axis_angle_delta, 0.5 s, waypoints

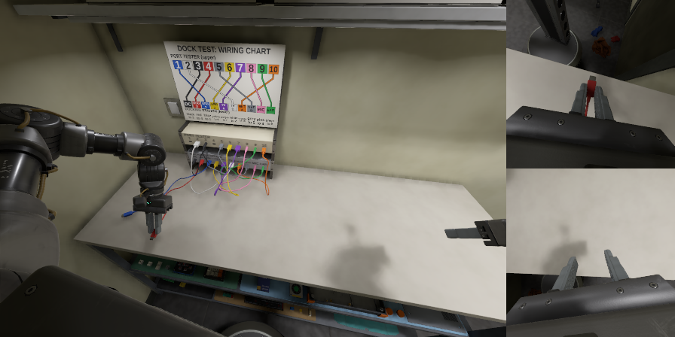R 472 -399 245, 41 14 -90, 34 -94 1, 50. L 326 438 72, -53 -10 -84, -18 98 -1, 15. Base. Camera 129 24 650, 70 21 -69, 29 -96 0

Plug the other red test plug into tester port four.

right position: 0.0 0.0 0.0
left position: 5.4 -1.4 4.4; rotation: 0.00 0.02 -1.00 35.3; gripper: 0.0
base: 0.0 0.0 0.0
